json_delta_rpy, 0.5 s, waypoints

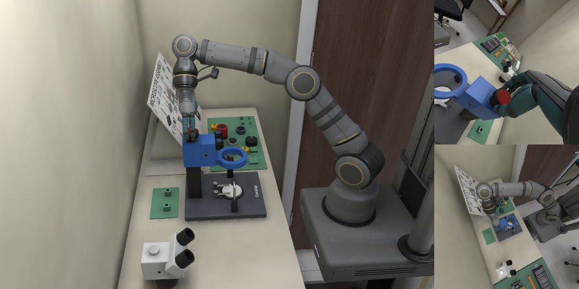R 497 -81 1059, 0 0 -100, 9 100 0, 32, tips 13 18 105, 20 63 105, 5 63 105. Base. Camera 468 766 1597, -4 -82 -57, -100 6 -2

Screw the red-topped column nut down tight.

{"arm": {"position": {"x": -0.3, "y": 0.9, "z": 0.5}, "rotation": {"roll": 0.0, "pitch": 0.1, "yaw": -39.0}, "grip": 0.20, "thumb": {"thumb_x": 1.7, "thumb_y": 16.6, "thumb_z": -4.3}, "index": {"index_x": -1.5, "index_y": -8.6, "index_z": -2.1}, "middle": {"middle_x": 0.0, "middle_y": -8.8, "middle_z": -2.4}}, "base": {"forward": 0.0, "left": -0.1, "turn_left": 0.0}}
